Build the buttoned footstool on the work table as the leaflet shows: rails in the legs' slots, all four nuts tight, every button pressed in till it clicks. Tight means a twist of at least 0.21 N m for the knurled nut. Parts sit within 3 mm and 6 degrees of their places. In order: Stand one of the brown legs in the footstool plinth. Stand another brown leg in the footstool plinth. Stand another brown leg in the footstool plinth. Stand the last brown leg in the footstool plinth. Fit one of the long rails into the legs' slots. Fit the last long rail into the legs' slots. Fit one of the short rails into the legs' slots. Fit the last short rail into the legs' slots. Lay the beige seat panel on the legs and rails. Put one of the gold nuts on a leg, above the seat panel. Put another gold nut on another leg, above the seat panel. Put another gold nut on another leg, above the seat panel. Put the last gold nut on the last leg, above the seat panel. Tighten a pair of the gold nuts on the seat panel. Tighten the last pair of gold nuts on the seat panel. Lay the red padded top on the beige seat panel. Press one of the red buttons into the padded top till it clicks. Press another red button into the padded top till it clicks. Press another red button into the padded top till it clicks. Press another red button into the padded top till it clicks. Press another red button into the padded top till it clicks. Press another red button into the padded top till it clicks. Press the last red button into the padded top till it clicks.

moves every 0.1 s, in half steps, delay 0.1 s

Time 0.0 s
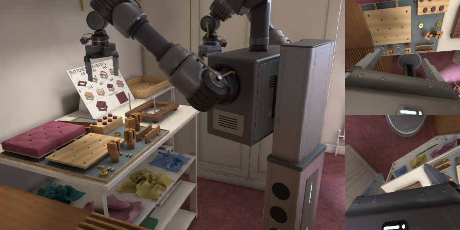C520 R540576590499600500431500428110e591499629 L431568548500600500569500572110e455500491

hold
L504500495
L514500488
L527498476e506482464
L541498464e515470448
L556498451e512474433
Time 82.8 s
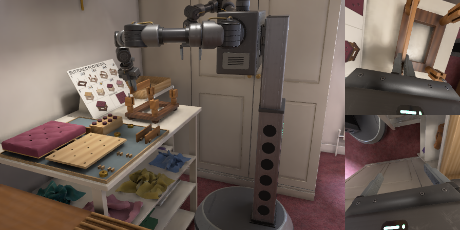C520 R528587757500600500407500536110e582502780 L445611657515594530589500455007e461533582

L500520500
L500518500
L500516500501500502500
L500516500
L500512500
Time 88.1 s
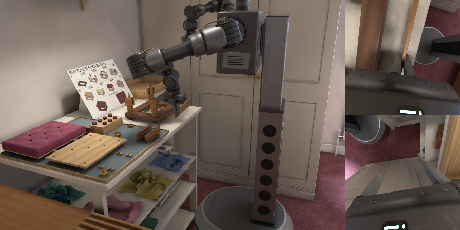C520 R528587757500600500407500536110e582501780 L504641641514594530590500457007e466563567

L502516499
hold
hold
L500500500
L500500500500500500517
L500498500
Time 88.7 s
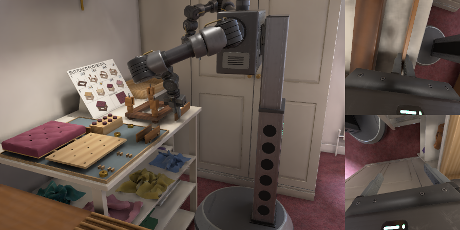C520 R528587757500600500407500536110e582501780 L504643641514594530590500457007e466564567

L500496500
hold
hold
hold
L500490500500500500506
L500480500498500501500
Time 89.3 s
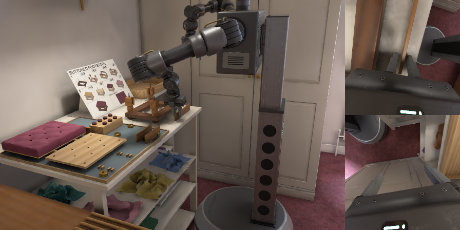C520 R528587757500600500407500536110e582501780 L504643641514594530591500457030e466563567

L501468502494500502500
L503462505489500505500
L504458509483500507500
L505460511480500509500e490430593
L505472511476500512500e498420609
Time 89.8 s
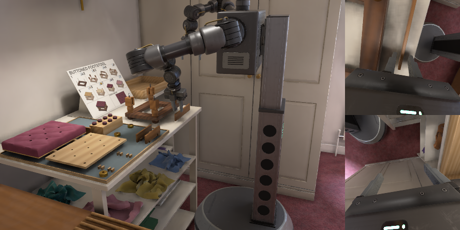C520 R528587757500600500407500536110e582501780 L504635642511597523591500458030e464556576

L505484511474500511500e508428609
L504496509477500509500e517448593
L502504506481500508500e519464575
L502506503487500506500
L501504502493500505500e510486532
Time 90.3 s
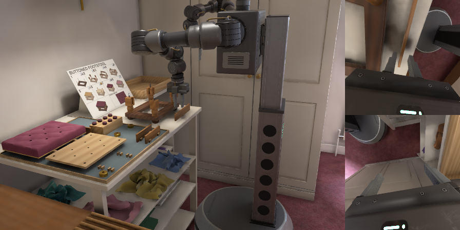C520 R529587757500600500407500536110e582502780 L505632644501600502591500458030e467539603

Le506490515
L500502500
hold
hold
hold
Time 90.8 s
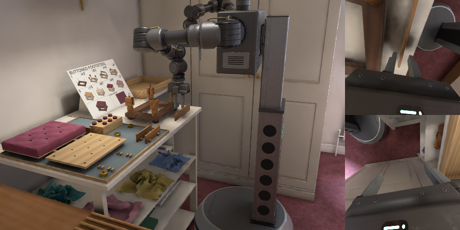C520 R528587757500600500407500536110e581501780 L506632644500600500591500458030e467538605

L500512500
L500526500
L500536500
L500540500
L500536500
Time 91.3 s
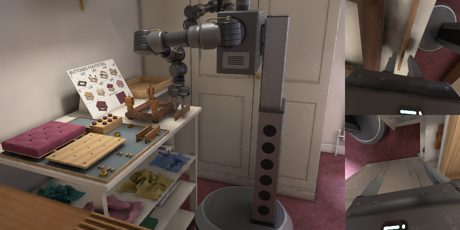C520 R528587757500600500407500536110e582501780 L505638645500600500591500458030e468544605

L502528499500500500500
L502516499
L500508500500500500470
hold
L500502500
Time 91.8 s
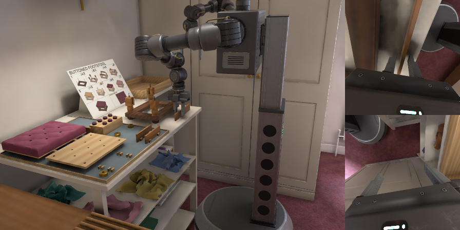C520 R528587757500600500407500536110e582501780 L506643645500600500591500458030e468548605

hold
hold
hold
hold
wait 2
L500484500
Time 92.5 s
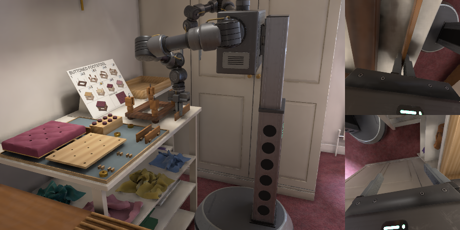C520 R528587757500600500407500536110e581501780 L506644645500600500591500458007e468548605

L500470500
L500464500
L502468499e498470504
L500480500
hold
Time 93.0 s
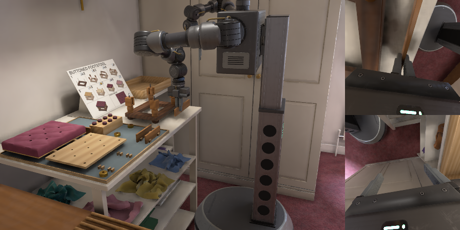C520 R528587757500600500407500536110e582501780 L506636645500600500591500458007e468541605

L500498500
hold
L499498498
L496492498
L490482500
L483468500500502500500
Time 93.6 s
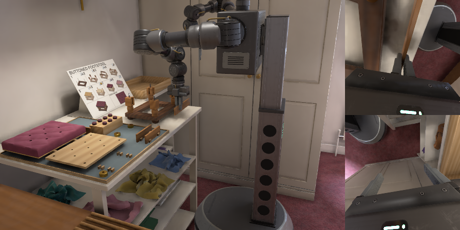C520 R528587757500600500407500536110e582501780 L505634645500600500591500458007e467540604

L476454497e491454484
L466438497e495418486
L460426496e495406479
L456418497500502500500
L452420497
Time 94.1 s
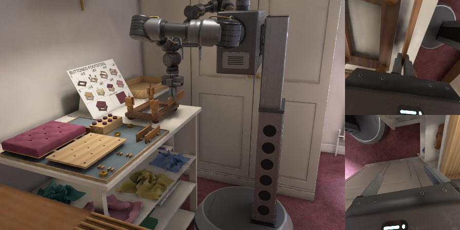C520 R528587757500600500407500536110e581501780 L497620644500600500590500457007e466525601

L449434497
L449450497499502498500
L455468495
L462482498
L474496498
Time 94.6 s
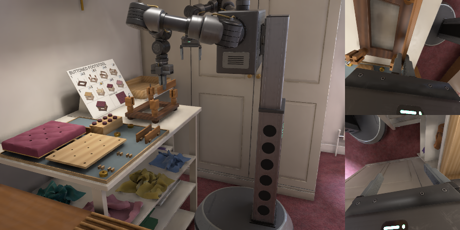C520 R528587757500600500407500536110e581501780 L483605643501600500589499455007e465512591

L483502497501500502500
L492504499
hold
hold
hold
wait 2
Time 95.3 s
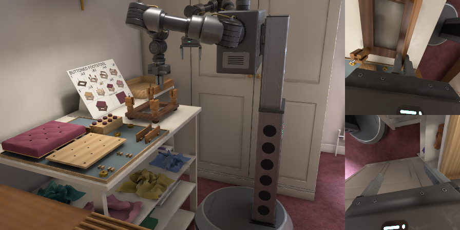C520 R528587757500600500407500536110e581501780 L481606643500600500589500455007e464512590

hold
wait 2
L500514500
L502528499
L502530499
L500522500
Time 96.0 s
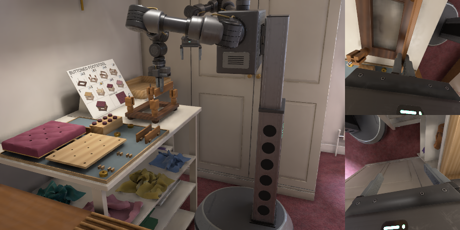C520 R528587757500600500407500536110e581501780 L481610643500600500589500455007e464516590

L500518500
L500518500
L500516500
L500514500
L500508500
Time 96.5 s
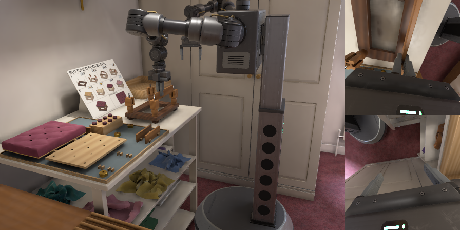C520 R528587757500600500407500536110e581501780 L481615643500600500589500455007e464519591

L500504500
hold
hold
L500514500
L500530500e501516509
L502536499
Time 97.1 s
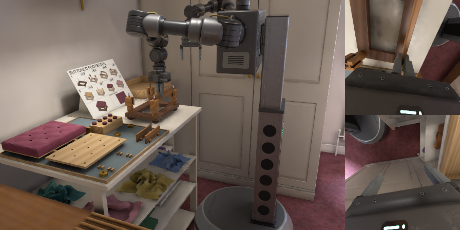C520 R529587757500600500407500536110e581501780 L481618643500600500589500455007e464522592

L502528499
L500516500
hold
hold
hold
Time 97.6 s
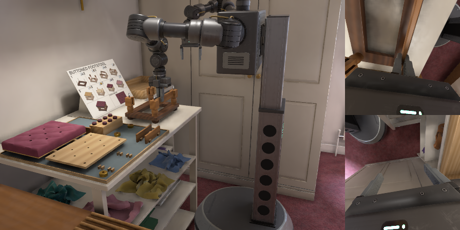C520 R529587757500600500407500536110e582502780 L481622643500600500589500455007e463524592

L500502500500500500517
hold
L500500500
hold
L500498500
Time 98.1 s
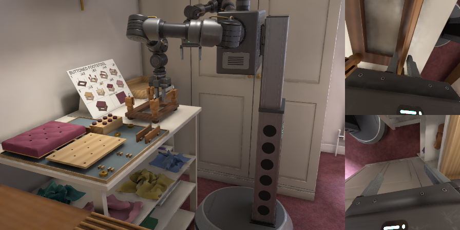C520 R528587757500600500407500536110e582502780 L481622643500600500589500455024e463524592

hold
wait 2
L500488500
L500474500
L500458500
L502448499
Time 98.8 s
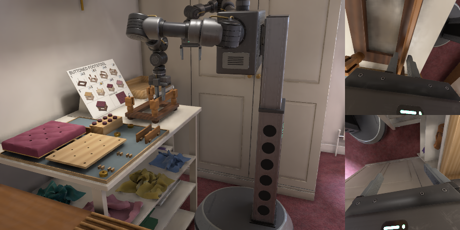C520 R528587757500600500407500536110e582502780 L481619643500600500589500455024e464521592

L500442497
L499444498
L500456500
L500472500
L500486500
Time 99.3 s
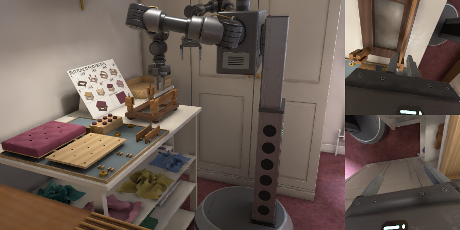C520 R528587757500600500407500536110e582502780 L481606643500600500589500455024e465512589

hold
L500500500
hold
B500500501
B495500508
B488500521
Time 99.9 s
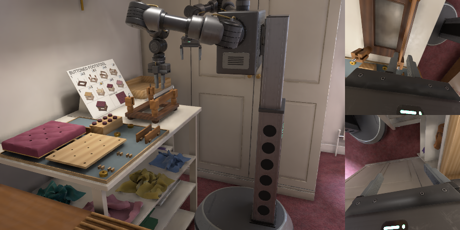C520 R528587757500600500407500536110e581502780 L481605643500600500589500455024e466511588

B479499536
R503496493 B471499549
L504496492 B464498559
R502496496 L504498495 B459498567
R502498499 B457497573
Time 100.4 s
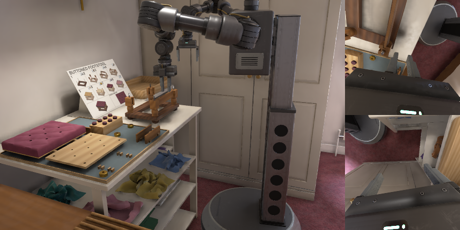C520 R521587740500600500402500520110e568501771 L494605619500600500596500471024e490511560

R500500500 B456497574
B457497571
B460498565
B465498559
B472498547
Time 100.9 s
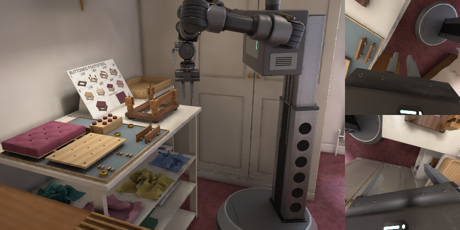C520 R516586711500600501400500494110e553501754 L521604588500600500600500496024e531512531

R498502504 B479499534
B488499517
L495500503 B498500509
R498502504 B510500513
R497502502 B522500527
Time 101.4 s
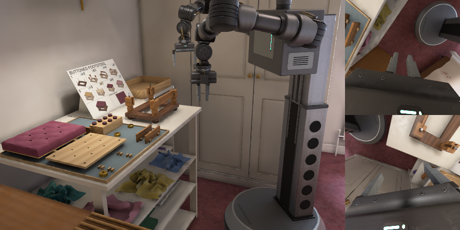C520 R515586702500600500401500485110e547501748 L531604580499600500600501506024e543511524

R492502496 B533501542
R491502491 L494506492 B544502557
B551503566
R497500492 L498502494 B557503572
L500500497 B558504573
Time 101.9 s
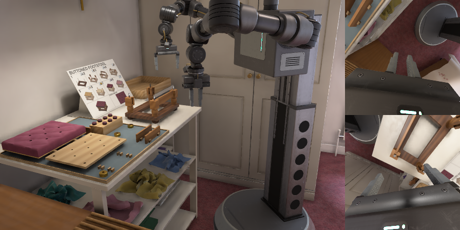C520 R481587672500600500406500467110e500502720 L519605555500600500597500524024e542511500

B558504573
B556504570
B551503563
B543502553
R503498505 B534502541
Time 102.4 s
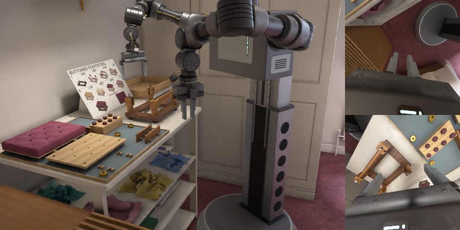C520 R445587622500600501417501444110e453501676 L512605518500600500588500548024e547511473

B522501527
L503496508 B510501512
R507496510
B500500500
B501500502
